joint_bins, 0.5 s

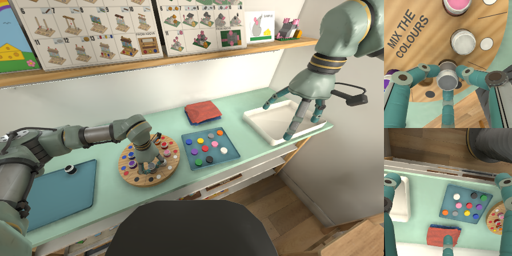R joints 110 57 -82 109 -125 141 91, 423 -306 1114, 0 0 -100, 0 100 0, 142, tips 0 -82 147, 71 41 147, -71 41 147. L joints 76 42 -88 118 -137 107 -44, 423 176 842, 0 0 -100, 7 -100 0, 28, tips 0 21 146, 19 -11 147, -20 -11 146. Torso joints 342. Base. Camera 108 -1 1381, 72 -1 -69, -1 -100 0

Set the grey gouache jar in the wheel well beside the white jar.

128 128 128 128 128 128 128 255 128 128 128 128 128 128 128 128 128 122 127 126 124 124 123 129 25 128 134 131 136 123 133 120 124 132 128 128 128 128
